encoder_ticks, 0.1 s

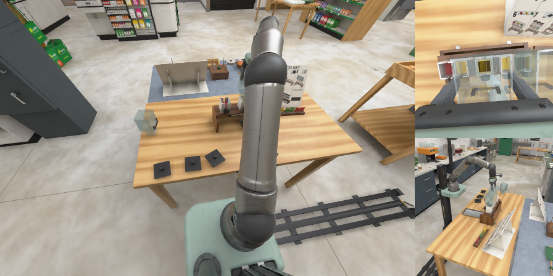R joints 8 39 -22 58 18 75 -27, 670 -206 346, 18 -1 -98, 0 -100 0, 90. Torso joints 588. Base. Camera 6 138 741, 59 -10 -80, -16 -99 0
2139,2491,1800,2712,2254,2906,1740,90,588,0,0,2048

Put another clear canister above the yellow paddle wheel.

2139,2491,1800,2714,2254,2904,1739,100,588,0,0,2048
